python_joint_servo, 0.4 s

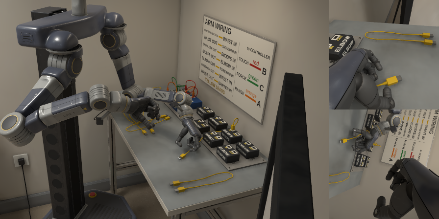R joints 96 58 -84 122 91 -51 -97, 460 -238 1053, 85 0 -53, 0 100 0, 23, tips 16 20 106, 16 74 107, 7 43 74, -10 40 66, -22 39 60. L joints 1 23 -18 76 40 -62 1, 520 -29 830, -20 -51 -84, -93 36 1, 25, tips 16 -19 106, 16 -75 108, 6 -44 74, -10 -40 66, -21 -39 59. Torso joints 602. Base. Camera 797 -1288 1637, -26 86 -43, 95 30 3
right.servo_j([1.669, 1.004, -1.459, 2.122, 1.582, -0.889, -1.687])
right.gripper.move(0.023)
right.move_thumb(0.016, 0.020, 0.106)
right.move_index(0.016, 0.074, 0.107)
right.move_middle(0.007, 0.043, 0.074)
right.move_ring(-0.010, 0.040, 0.066)
right.move_little(-0.022, 0.039, 0.060)
left.servo_j([0.015, 0.393, -0.321, 1.329, 0.692, -1.076, 0.020])
left.gripper.move(0.025)
left.move_thumb(0.016, -0.019, 0.106)
left.move_index(0.016, -0.075, 0.108)
left.move_middle(0.006, -0.044, 0.074)
left.move_ring(-0.010, -0.040, 0.066)
left.move_little(-0.021, -0.039, 0.059)
torso.move(0.602)
base.move(0.000, 0.000, 0.000)

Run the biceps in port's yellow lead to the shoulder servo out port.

right.gripper.move(0.024)
right.move_index(0.016, 0.074, 0.108)
left.servo_j([-0.020, 0.370, -0.331, 1.286, 0.672, -0.985, 0.030])
left.gripper.move(0.017)
left.move_thumb(0.017, -0.023, 0.106)
left.move_index(0.017, -0.066, 0.108)
left.move_little(-0.021, -0.039, 0.058)
